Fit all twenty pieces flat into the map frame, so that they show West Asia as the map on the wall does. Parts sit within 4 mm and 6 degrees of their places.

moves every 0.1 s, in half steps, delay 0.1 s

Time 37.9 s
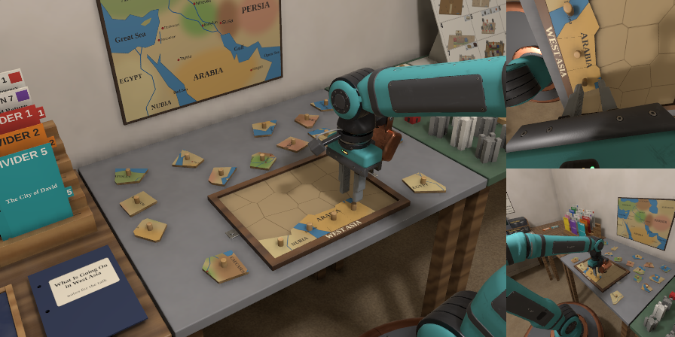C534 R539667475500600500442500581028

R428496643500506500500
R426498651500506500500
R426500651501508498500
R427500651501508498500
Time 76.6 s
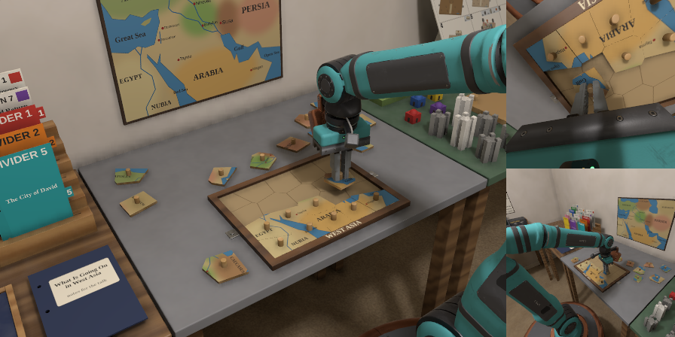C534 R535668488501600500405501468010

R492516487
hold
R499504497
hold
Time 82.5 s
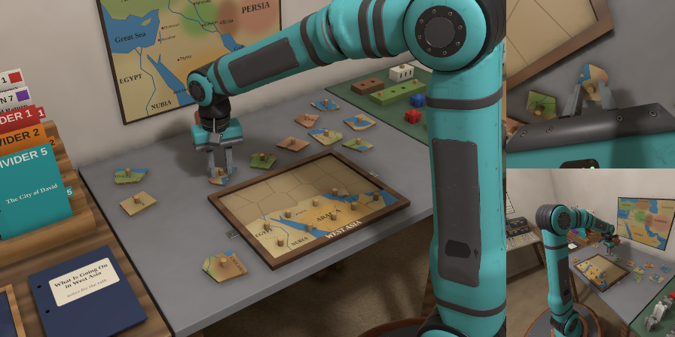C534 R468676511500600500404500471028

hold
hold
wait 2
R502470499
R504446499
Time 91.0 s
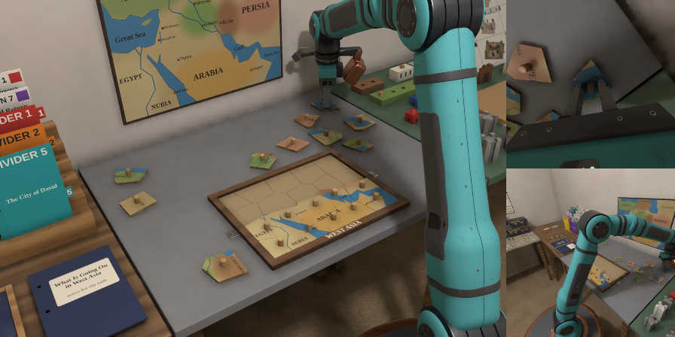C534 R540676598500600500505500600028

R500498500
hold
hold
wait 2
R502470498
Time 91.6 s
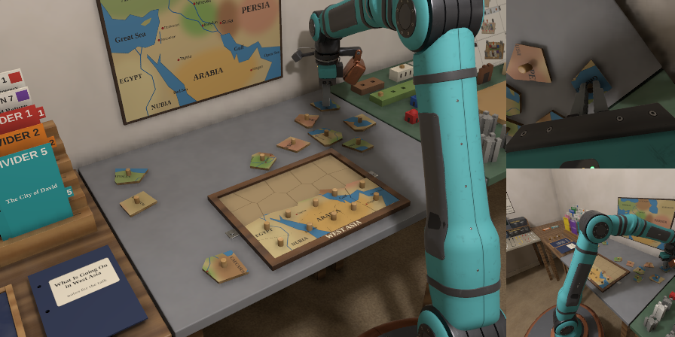C534 R540676598500600500505500600010

R500446496
R493432480500494500500
R484438459500484500500
R466458419500468500500
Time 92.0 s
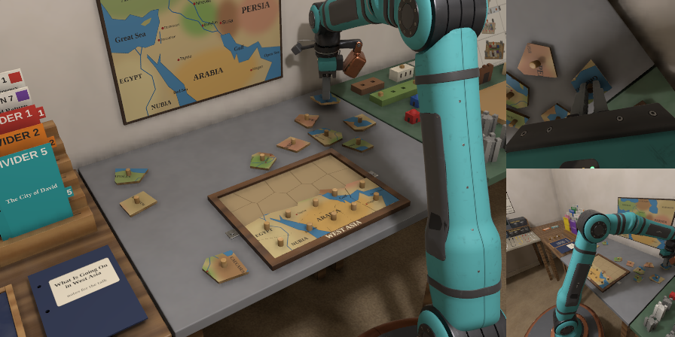C534 R539669597500600500504500600010

R451476383500454500500
R438490355500444502500
R433494342500438502500
R433496337498436502500
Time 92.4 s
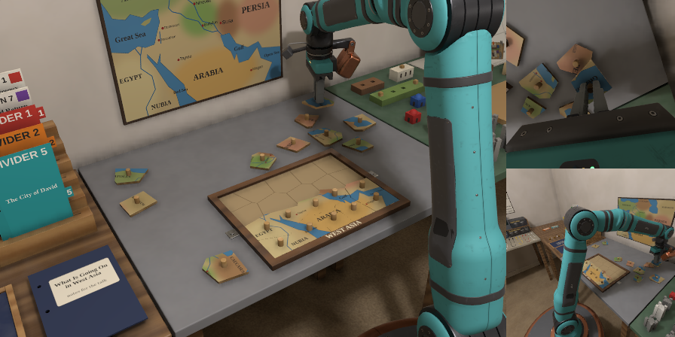C534 R531665580500600501480500598010

R431498337498436500500
R431498337498436499500
R432498337500436500500
R432498337499436502500
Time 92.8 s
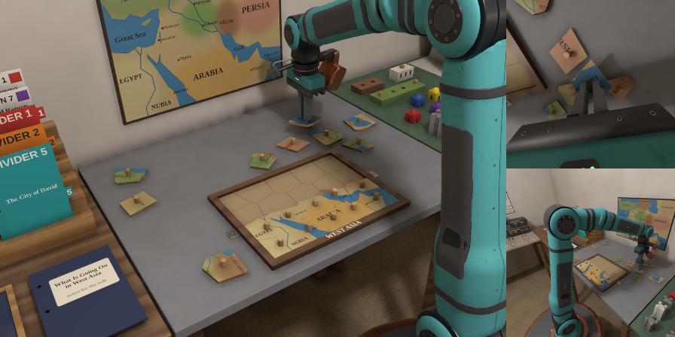C534 R521665555501600500448500586010

R433498337499436502500
R432498338499436502500
R431496338499436501500
R431496337499436501500
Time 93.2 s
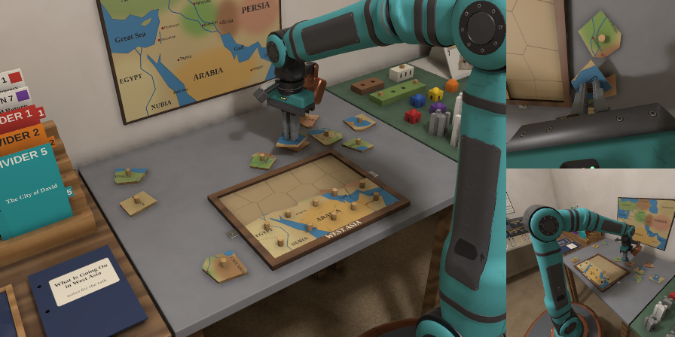C534 R510665530501600501422500563010

R432498337498436501500
R431498338498436501500
R432498337498434501500
R431496338498434501500
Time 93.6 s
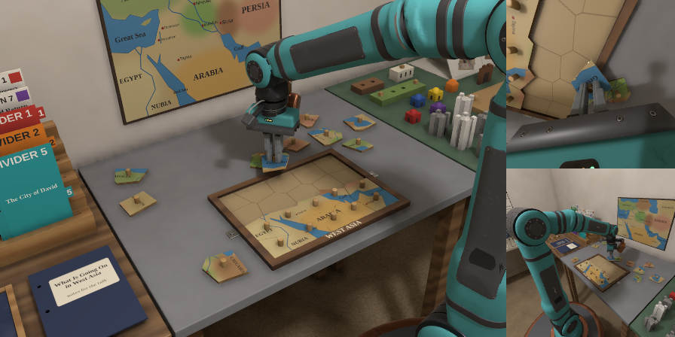C534 R499665505501600501406500533010

R434498340498436501500
R439508357498444502500
R450518381498454502500
R463524415498468502500
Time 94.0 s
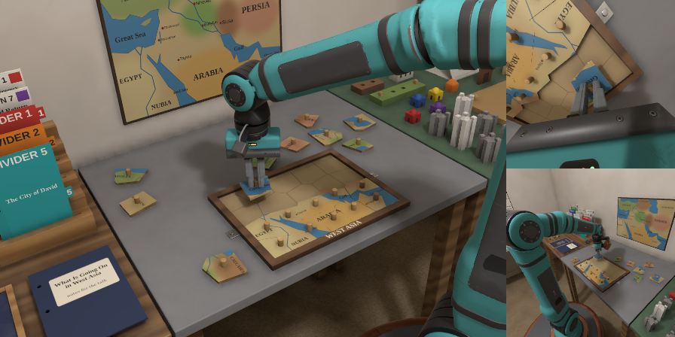C534 R489666481501600501400501500010

R478522445498480502500
R488518471
R495514485500494500500
R499508494500498500500
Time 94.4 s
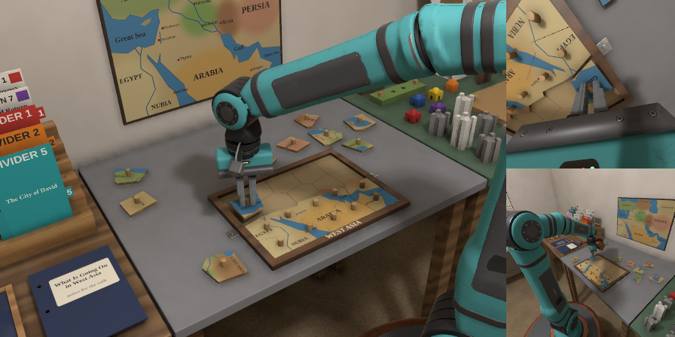C534 R485670472500600500401500488010

R500504498
hold
hold
hold
hold
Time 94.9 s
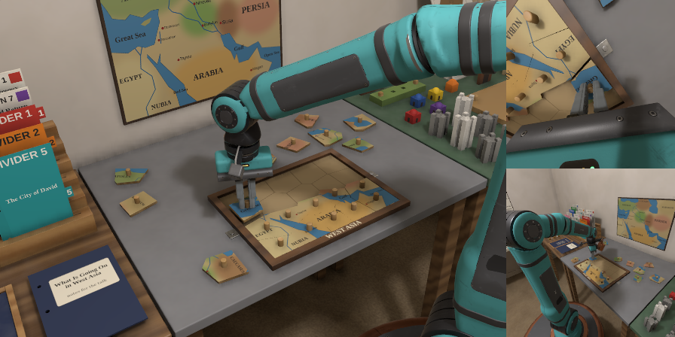C534 R485671472500600500401500488010

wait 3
R504496499
hold
hold
R502502498
R502506498
R502512498
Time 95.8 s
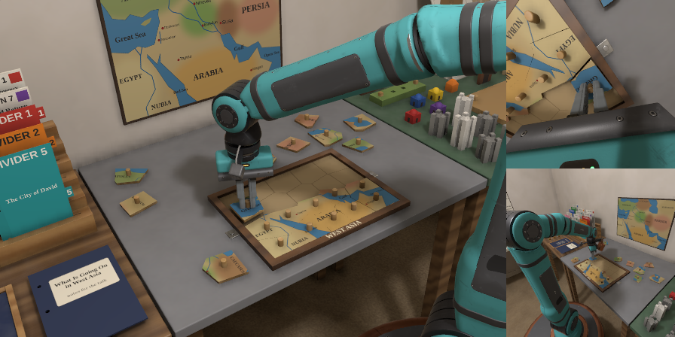C534 R485671472500600500401500488010

R502516498
R502516496
R503512492
hold
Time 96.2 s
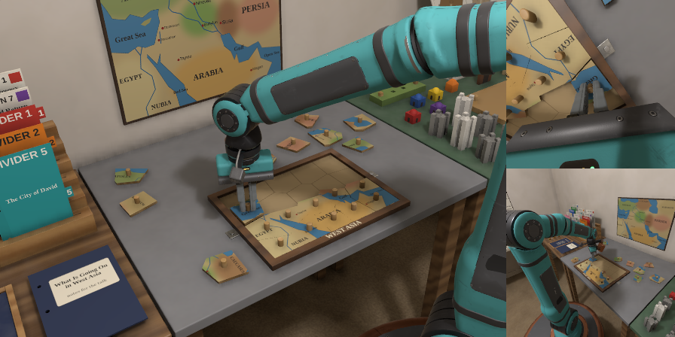C534 R485673472500600500401500488010

R503502494
hold
hold
hold
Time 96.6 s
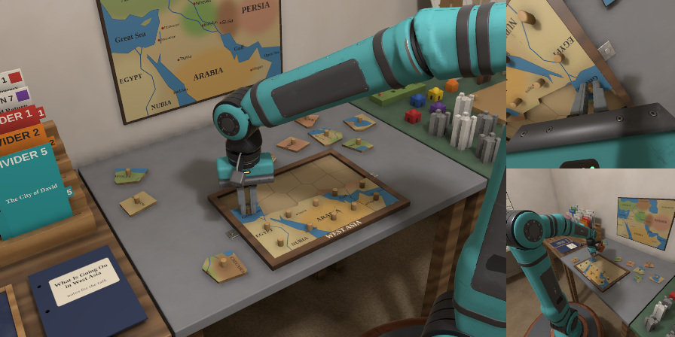C534 R485674471500600500401500488010

R500498498500500500512
hold
R500498498
R502498498
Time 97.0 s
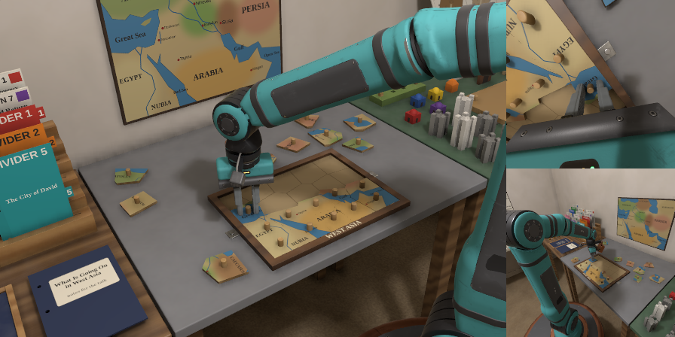C534 R485674471500600500401500488022

R502494498500500500506
R502478498
R504458500
R512452514500502500500
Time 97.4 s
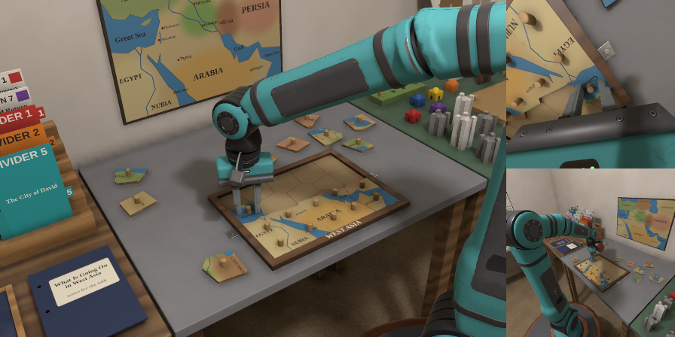C534 R485673471500600500401500488028

R524456535500508500500
R546470572500516500500
R567484606500524500500
R585492630500528500500
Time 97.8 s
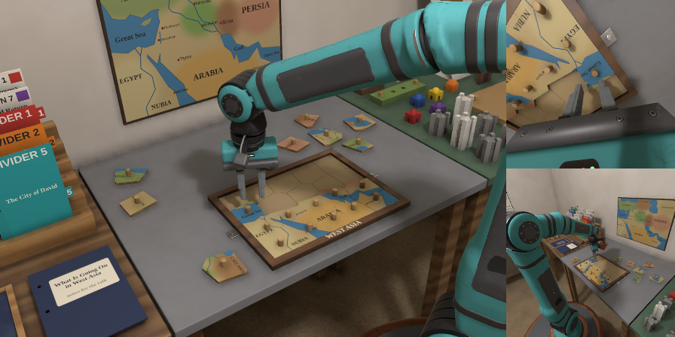C534 R489667478500600500400500493028

R592496640500530500500
R595498644502532500500
R595498646502532500500
R596498648502532498500
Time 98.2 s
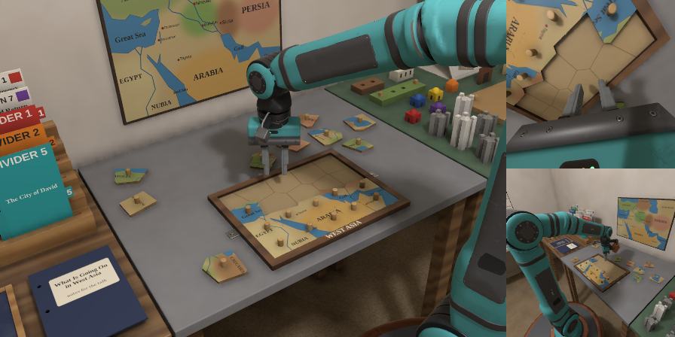C534 R502667499499600499400499509028

R595498649502532498500
R595498647502532498500
R596500648502532498500
R597500647502532500500
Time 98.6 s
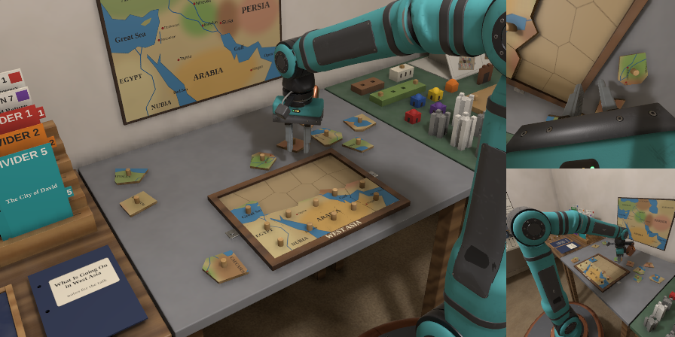C534 R517667522500600499403500526028

R594500646502532499500
R584506630502530499500
R571512608501524497500
R550514576501518497500
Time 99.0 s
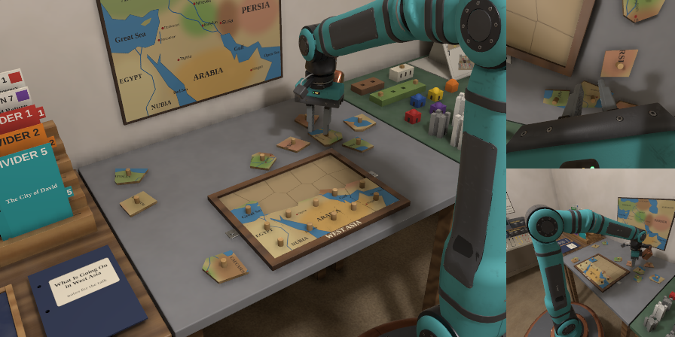C534 R530667544499600499409500541028

R532512549
R516510523
R509508509502502499500
R504506503
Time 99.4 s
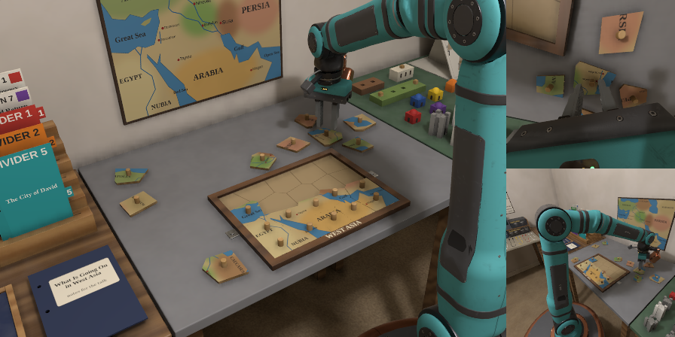C534 R535669552500600499412500547028

hold
hold
hold
hold
R500512500
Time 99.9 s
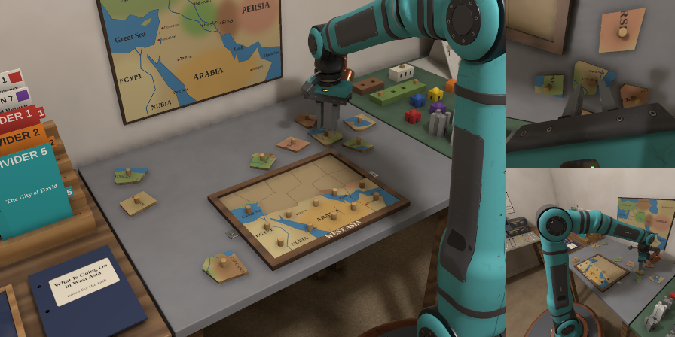C534 R536670552500600500412500547028

R498526501
R498534501
R498528501
R500516500
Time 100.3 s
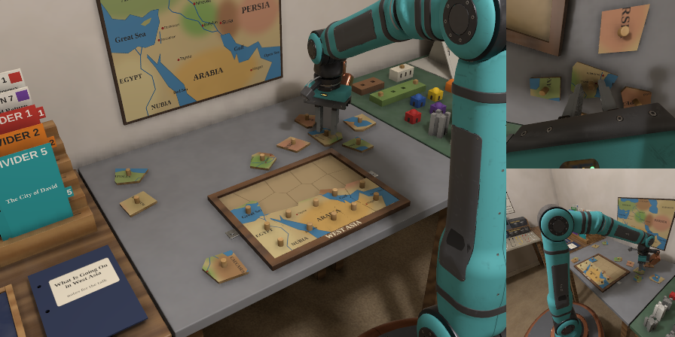C534 R535674552500600500412500547028

hold
hold
R502500499500500500472
hold
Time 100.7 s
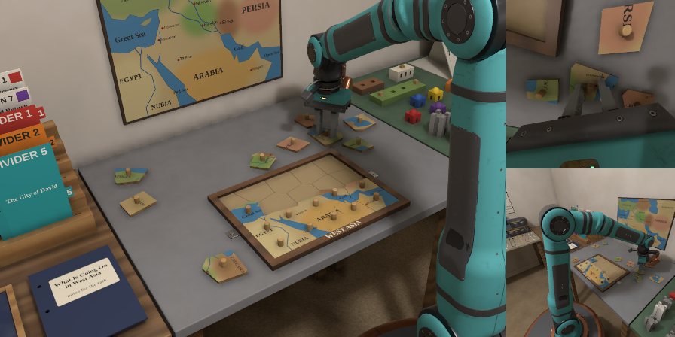C534 R535676552500600500412500547028

R501498497
hold
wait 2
R502470499
R500446496
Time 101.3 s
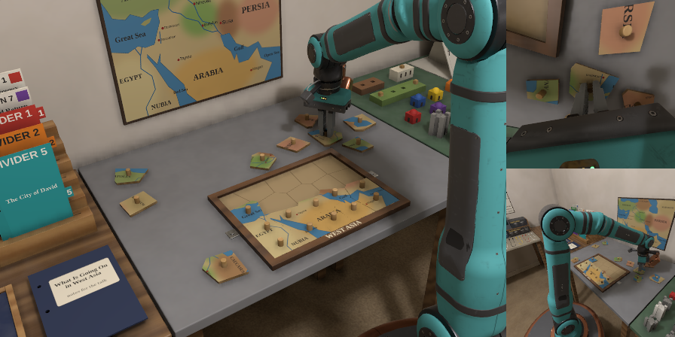C534 R535676552500600500412500547010

R493432483501492502500
R484438461500480500500
R466458425500458500500
R448478390500436500500
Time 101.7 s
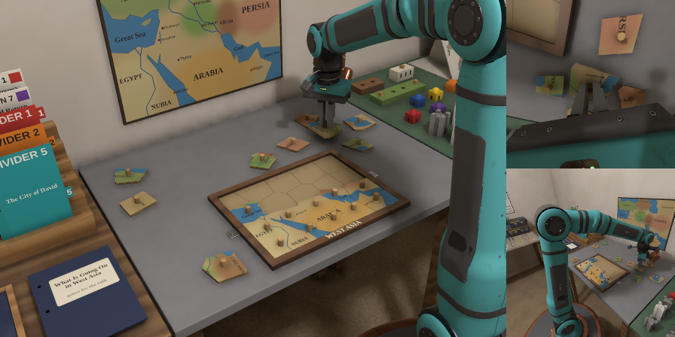C534 R534668551500600500410500544010

R434490365500422500500
R429496353501416502500
R428498349498414502500
R428498348498414502500
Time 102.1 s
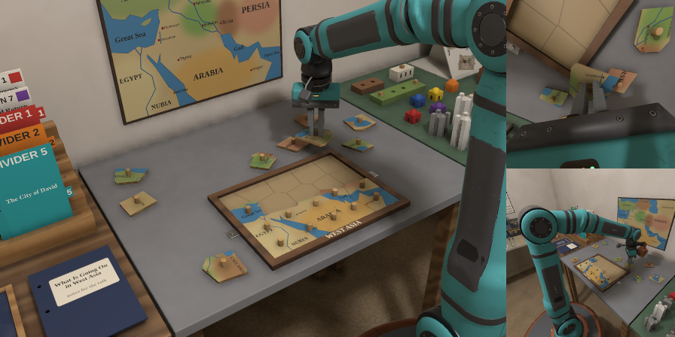C534 R525665533501600500400501509010

R428498346498412500500
R429498346500412500500
R429498347499412502500
R431500350499416502500
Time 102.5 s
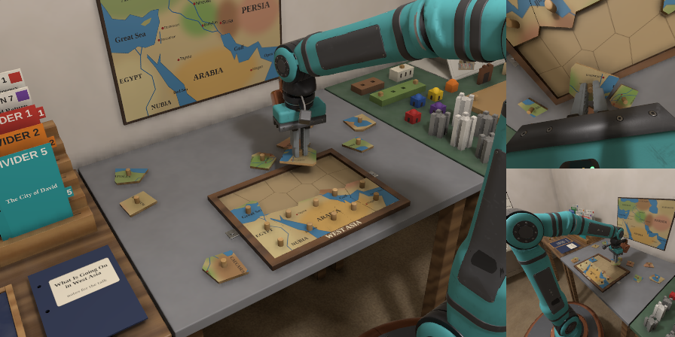C534 R514665509501600501407501463010

R438508366497424501500
R449520388497438500500
R463524420497454500500
R475524449499472501500
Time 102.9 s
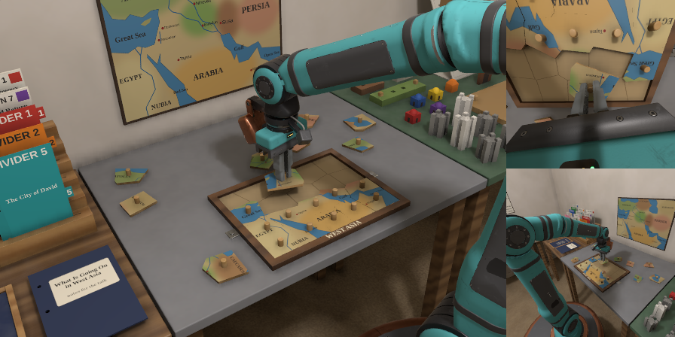C534 R504666488501600501430501428010

R487520472498484501500
R494516487
hold
hold
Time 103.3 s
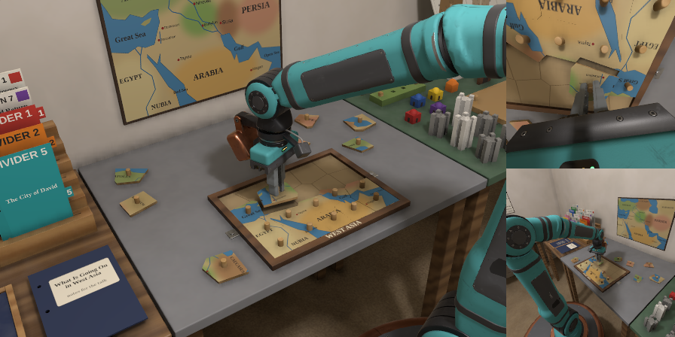C534 R501670482500600500440500420010

hold
hold
R502502499
R502508499
R502514499
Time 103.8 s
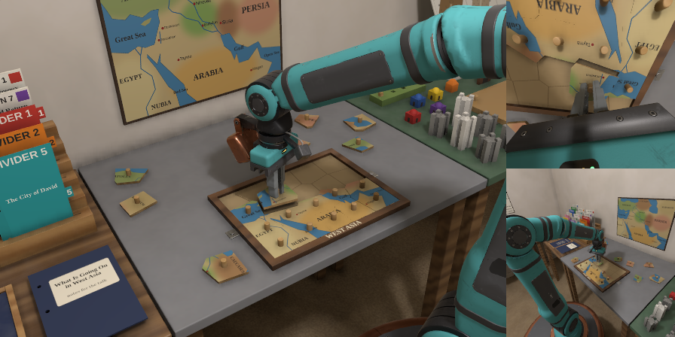C534 R501671482500600500440500420010

R500516497
R501516492
R501512484
hold
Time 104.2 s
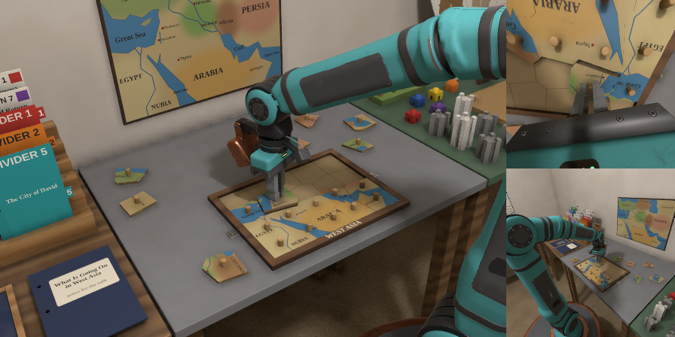C534 R501673482500600500440500420010

hold
hold
R502500496
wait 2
R502500499500500500512
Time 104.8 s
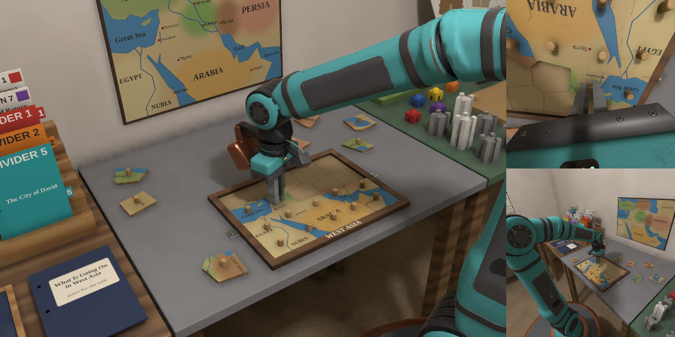C534 R501674480500600500440500420010

hold
hold
hold
R500486497500500500506
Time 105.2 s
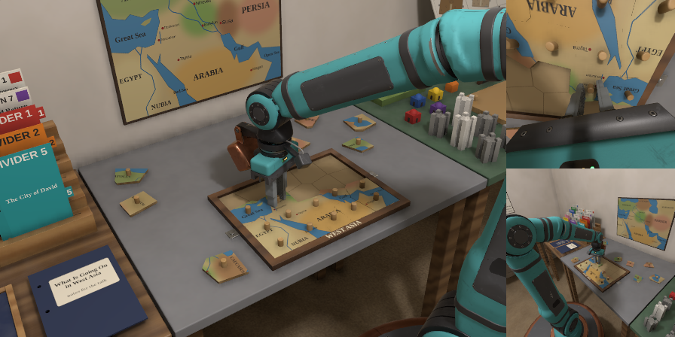C534 R501675480500600500440500420022

R500466497
R499454506
R498452521
R494462552
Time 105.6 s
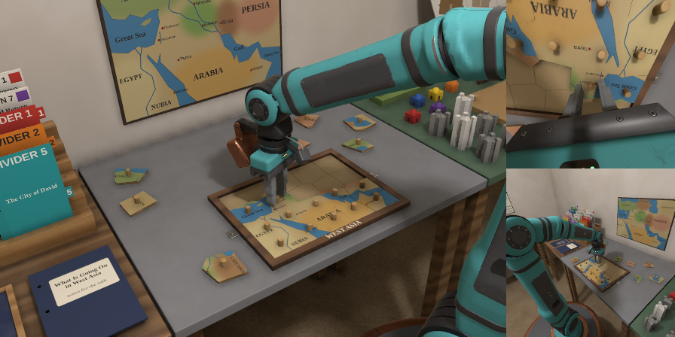C534 R501671480500600500440500420028

R487478587500502500500
R481488616
R478496634
R478498641501502502500
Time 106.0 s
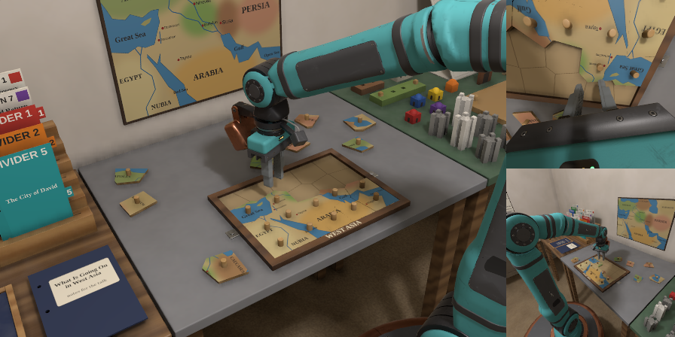C534 R499667491500600500440500420028

R478498644
R480502633503504500500
R485510615
R489514587502502499500
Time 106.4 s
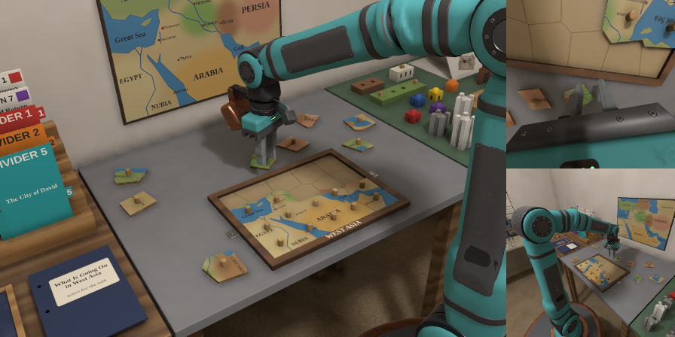C534 R495667513500600499439499421028

R493512559
R496510534
R500508516
hold
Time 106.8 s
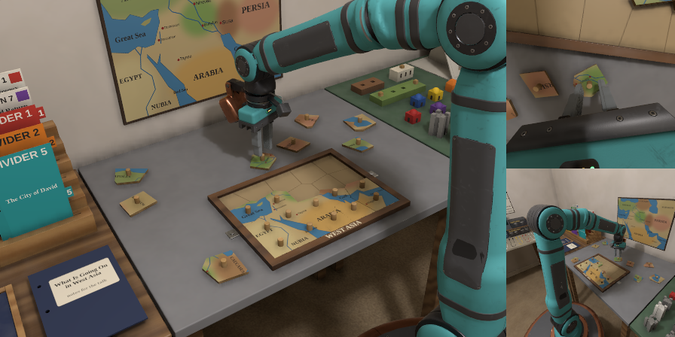C534 R493669524500600500438500421028

hold
hold
hold
R498514501
R497528502
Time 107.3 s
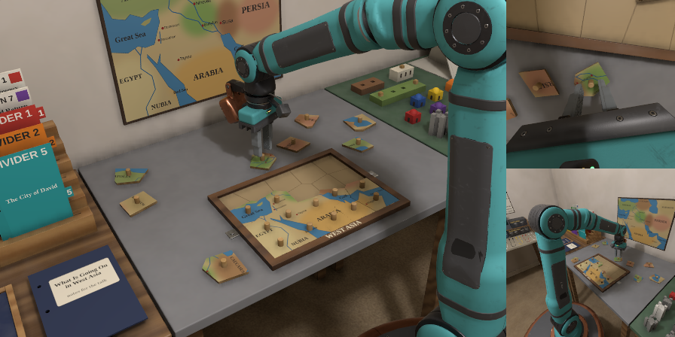C534 R493670525500600500438500421028

R497534502
R500528500
R502516499
hold
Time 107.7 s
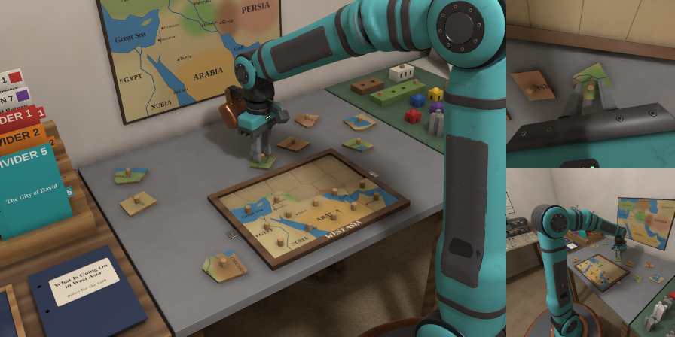C534 R493675526500600500438500421028

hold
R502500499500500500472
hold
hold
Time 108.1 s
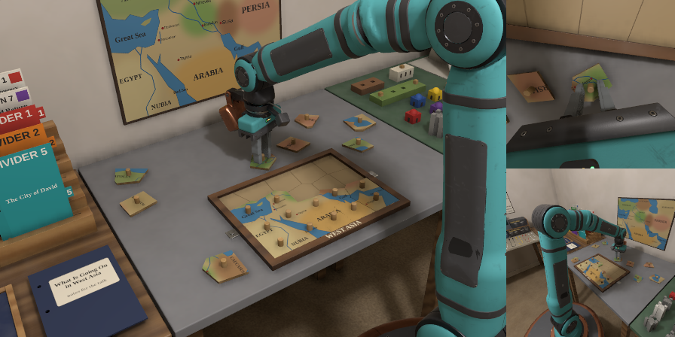C534 R493676526500600500438500421014

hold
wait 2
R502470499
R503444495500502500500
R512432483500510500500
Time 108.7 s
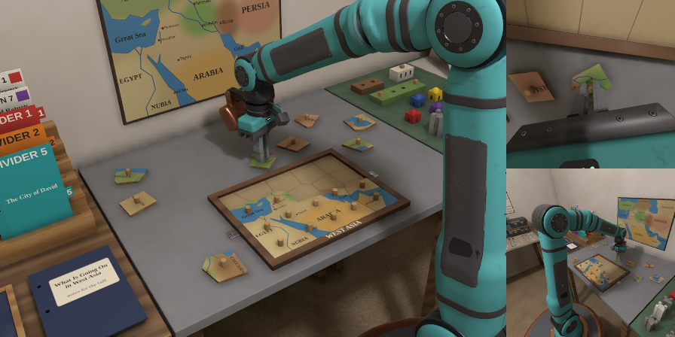C534 R493675526500600500438500421010

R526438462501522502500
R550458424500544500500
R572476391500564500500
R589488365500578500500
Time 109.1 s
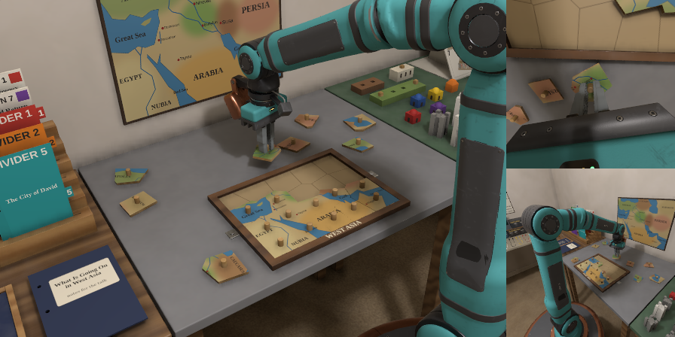C534 R497666519500600500428500431012

R595496358500584500500
R586508370500576500500
R572520391500564500500
R551526423498546499500
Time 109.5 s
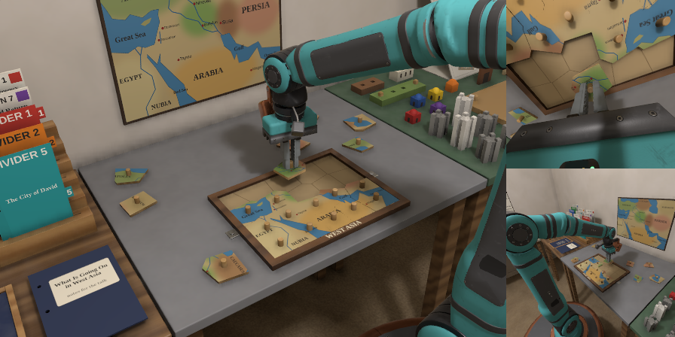C534 R511666498500600501406500467010

R534524450498530499500
R519520474
R509516485
hold
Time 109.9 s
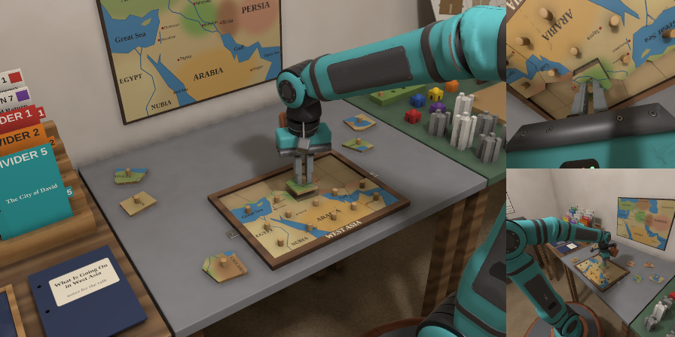C534 R516670490500600500401500483010

hold
hold
hold
R500502500
R500508500
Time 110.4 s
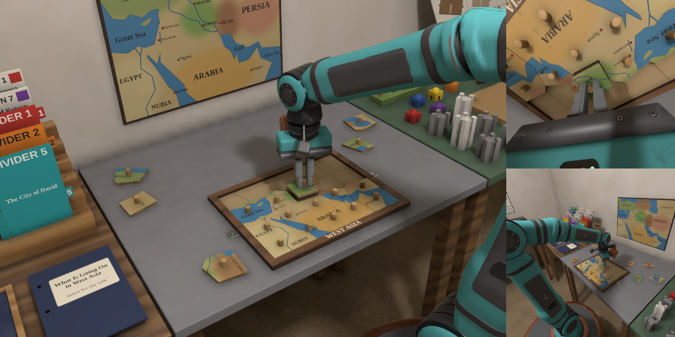C534 R516671490500600500401500483010

R500514500
R500516498
R501514494
R502512490
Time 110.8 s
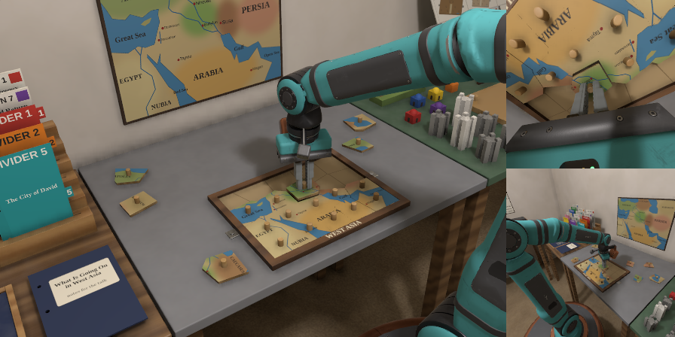C534 R516673490500600500401500483010

hold
hold
hold
hold
R500500498500500500512
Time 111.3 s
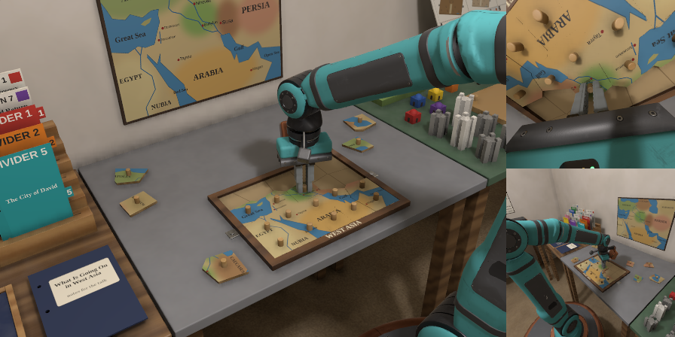C534 R516674489500600500401500483010

hold
hold
hold
R500486498502500500506
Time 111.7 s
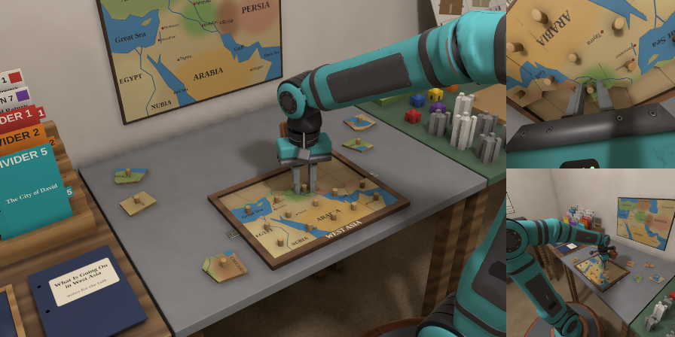C534 R516675489500600500401500483022

R500468498
R503454509
R503452527
R507462566500502500500
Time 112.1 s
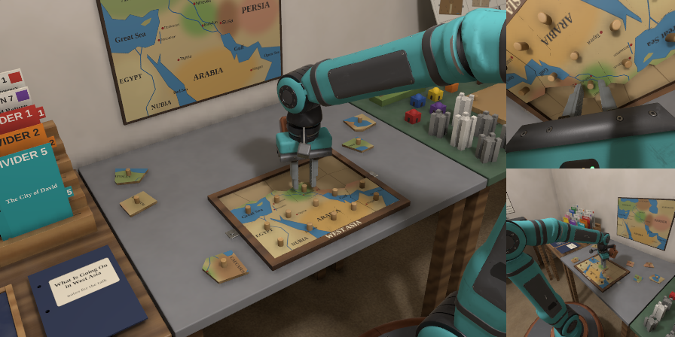C534 R516670490500600500401500483028

R511478612
R515488651
R518496673500502500500
R519498679500504500500
